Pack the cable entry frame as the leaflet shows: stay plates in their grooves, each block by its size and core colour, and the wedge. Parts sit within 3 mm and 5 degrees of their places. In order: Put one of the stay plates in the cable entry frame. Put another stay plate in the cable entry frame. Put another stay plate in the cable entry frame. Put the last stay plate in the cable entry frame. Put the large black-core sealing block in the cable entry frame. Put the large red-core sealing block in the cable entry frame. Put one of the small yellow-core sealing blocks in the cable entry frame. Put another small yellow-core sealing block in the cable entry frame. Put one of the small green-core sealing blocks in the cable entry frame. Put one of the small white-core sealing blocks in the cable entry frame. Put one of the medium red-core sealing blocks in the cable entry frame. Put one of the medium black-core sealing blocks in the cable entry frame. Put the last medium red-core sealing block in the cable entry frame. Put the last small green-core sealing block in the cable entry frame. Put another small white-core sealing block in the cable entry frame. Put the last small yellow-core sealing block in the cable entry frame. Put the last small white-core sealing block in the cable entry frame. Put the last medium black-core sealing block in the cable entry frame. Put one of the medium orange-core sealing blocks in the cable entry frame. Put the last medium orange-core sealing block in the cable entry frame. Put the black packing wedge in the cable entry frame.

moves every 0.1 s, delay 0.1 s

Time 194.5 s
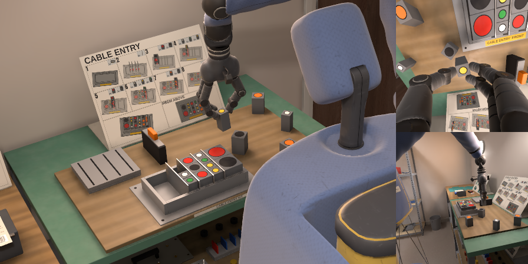C532 R498733654501600509403503477021t500478676i515523678m485519676e601617636

R468498457501500498500t500507498e460480486
R468498456500500498500t500505498e460486487
R468498456500500498500t500504499i500493498m500501500e462495491
R468499458501500498500t500503499i500494498e462498492
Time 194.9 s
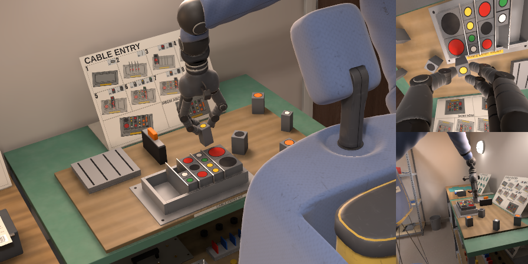C532 R486733637504599510403506477020t500478676i515524678m485518677e583610629

R469499459t500502500m500502501e461498491
R471499460501500498500i500495499e463498490
R476499466e468500491
R482499474t500502499m500501500
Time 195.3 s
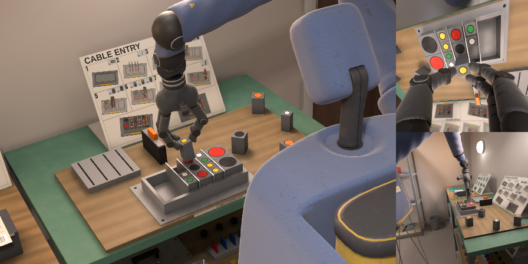C532 R472733619507599512403510477022t500477677i515523678m485520677e567608624

R491498487i500496499m500501500
R497499495500500500500i500497499m500502500
Rt500502499
hold
